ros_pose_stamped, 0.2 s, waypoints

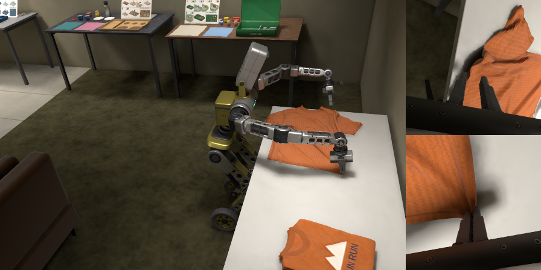R 649 -296 810, 20 0 -98, 98 0 20, 3. L 569 359 842, 20 -49 -85, 0 -87 50, 24. Base. Camera 477 -1894 2133, -29 77 -57, 95 30 -9
right_pose: {position: {x: 0.6490, y: -0.2957, z: 0.8098}, orientation: {x: 0.704, y: 0.703, z: 0.072, w: 0.071}}
right_gripper: {position: 0.0031}
left_pose: {position: {x: 0.5688, y: 0.3585, z: 0.8419}, orientation: {x: 0.961, y: 0.024, z: 0.096, w: 0.258}}
left_gripper: {position: 0.0245}
base: {forward: 0.0000, left: 0.0000, turn_left: 0.000}

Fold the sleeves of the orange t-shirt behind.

right_pose: {position: {x: 0.6492, y: -0.2956, z: 0.8100}, orientation: {x: 0.704, y: 0.703, z: 0.073, w: 0.072}}
right_gripper: {position: 0.0000}
left_pose: {position: {x: 0.5685, y: 0.3718, z: 0.8724}, orientation: {x: 0.971, y: 0.006, z: 0.098, w: 0.217}}
base: {forward: -0.0001, left: 0.0000, turn_left: 0.000}
